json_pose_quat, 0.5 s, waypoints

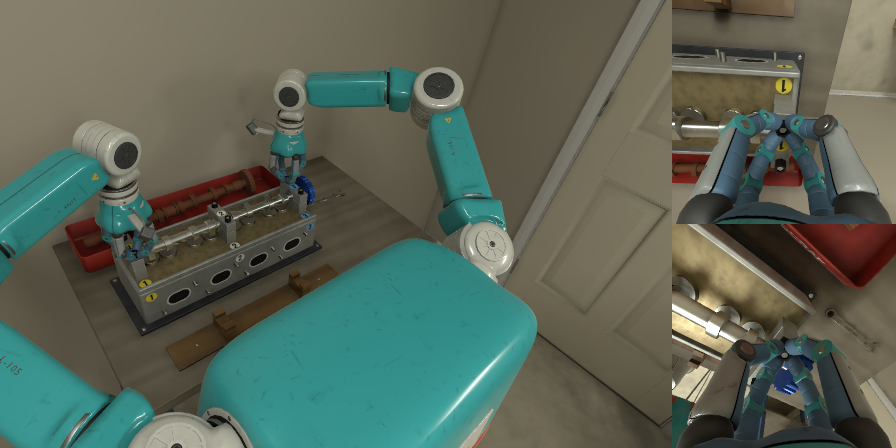R 520 -225 164, 0 0 -100, -19 -98 0, 7, tips 0 -10 123, 11 0 123, 0 11 123, -10 0 123. L 475 153 164, 0 1 -100, -73 68 0, 9, tips 0 11 123, 12 0 123, 0 -12 123, -10 0 123. Base. Camera -132 300 732, 52 -57 -64, -66 -74 12
{"right": {"position": [0.520, -0.225, 0.164], "rotation": [0.000, 0.995, -0.098, -0.002], "gripper": 0.007, "thumb": [0.000, -0.010, 0.123], "index": [0.011, 0.000, 0.123], "middle": [0.000, 0.011, 0.123], "ring": [-0.010, 0.000, 0.123]}, "left": {"position": [0.475, 0.153, 0.164], "rotation": [0.003, -0.398, 0.917, 0.003], "gripper": 0.009, "thumb": [0.000, 0.011, 0.123], "index": [0.012, 0.000, 0.123], "middle": [0.000, -0.012, 0.123], "ring": [-0.010, 0.000, 0.123]}, "base": [0.000, 0.000, 0.000]}

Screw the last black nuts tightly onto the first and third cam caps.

{"right": {"rotation": [0.000, 0.995, -0.099, -0.002], "gripper": 0.000, "thumb": [0.000, 0.014, 0.106], "index": [-0.020, -0.001, 0.099], "middle": [0.001, -0.021, 0.096], "ring": [0.020, -0.001, 0.100]}, "left": {"position": [0.474, 0.151, 0.165], "rotation": [0.001, -0.413, 0.911, 0.000], "gripper": 0.015, "thumb": [0.000, 0.015, 0.124], "index": [0.015, 0.000, 0.123], "middle": [0.000, -0.016, 0.123], "ring": [-0.013, 0.000, 0.124]}}
